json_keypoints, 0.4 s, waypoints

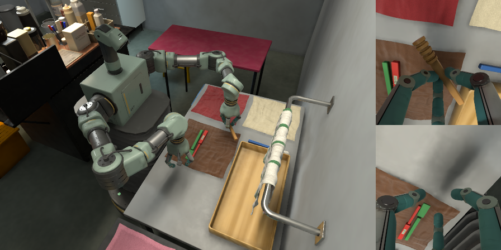R 411 -170 884, 0 0 -100, -100 -1 0, 49, tips 0 -33 147, 28 16 147, -28 17 147. L 534 135 865, 1 0 -100, 78 63 1, 7, tips 0 20 147, 7 -4 145, -6 -4 145. Base. Camera 732 -695 1769, -31 61 -73, 91 42 -4
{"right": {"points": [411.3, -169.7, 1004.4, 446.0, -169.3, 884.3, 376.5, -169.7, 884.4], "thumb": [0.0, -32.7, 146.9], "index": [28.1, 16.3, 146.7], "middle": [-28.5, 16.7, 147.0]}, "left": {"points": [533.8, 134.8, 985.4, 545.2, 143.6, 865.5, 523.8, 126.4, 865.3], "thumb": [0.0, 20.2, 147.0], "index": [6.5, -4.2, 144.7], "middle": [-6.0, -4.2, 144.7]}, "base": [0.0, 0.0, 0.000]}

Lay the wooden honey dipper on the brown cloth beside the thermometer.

{"right": {"points": [411.3, -169.8, 1004.3, 446.1, -169.4, 884.3, 376.4, -169.9, 884.4], "thumb": [0.0, -32.8, 146.9], "index": [28.2, 16.3, 146.7], "middle": [-28.5, 16.9, 146.9]}, "left": {"points": [449.2, 74.1, 974.6, 459.0, 75.8, 854.6, 439.3, 72.4, 854.6], "thumb": [0.0, 1.2, 137.0], "index": [0.4, 8.6, 137.7], "middle": [-1.9, 8.7, 138.8]}, "base": [0.1, 0.0, 0.000]}
